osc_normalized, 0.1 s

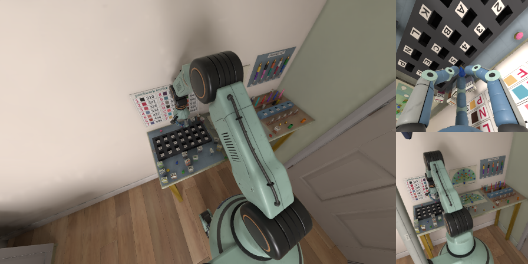R 562 43 885, 1 1 -100, 99 17 1, 15, tips 0 -15 146, 13 7 146, -14 7 146. Base. Camera 38 179 1532, 54 -25 -81, -42 -91 0

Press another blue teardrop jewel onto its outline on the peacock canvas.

[-0.039, -0.094, 0.001, -0.002, -0.001, 0.233, 0.99, 0.000, 0.000, 0.000, 0.000, 0.000, 0.000, 0.000, 0.000, 0.000, 0.000, 0.000, 0.000]
